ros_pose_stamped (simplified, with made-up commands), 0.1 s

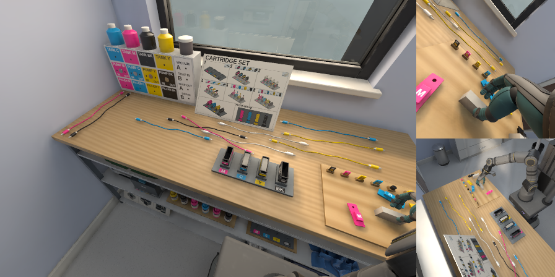R 383 -273 57, 0 0 -100, 99 -12 0, 30, tips 13 18 105, 20 61 105, 6 61 106. Base. Camera 15 187 553, 65 25 -72, 36 -93 0
pose: {position: {x: 0.3830, y: -0.2729, z: 0.0571}, orientation: {x: -0.747, y: -0.664, z: -0.002, w: 0.000}}
gripper: {position: 0.0305}
thumb: {thumb_x: 0.0126, thumb_y: 0.0177, thumb_z: 0.1049}
index: {index_x: 0.0198, index_y: 0.0606, index_z: 0.1054}
middle: {middle_x: 0.0058, middle_y: 0.0611, middle_z: 0.1057}
base: {forward: 0.0000, left: 0.0000, turn_left: 0.000}

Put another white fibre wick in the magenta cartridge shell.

pose: {position: {x: 0.3826, y: -0.2727, z: 0.0440}, orientation: {x: -0.751, y: -0.661, z: -0.002, w: 0.000}}
gripper: {position: 0.0308}
thumb: {thumb_x: 0.0126, thumb_y: 0.0171, thumb_z: 0.1049}
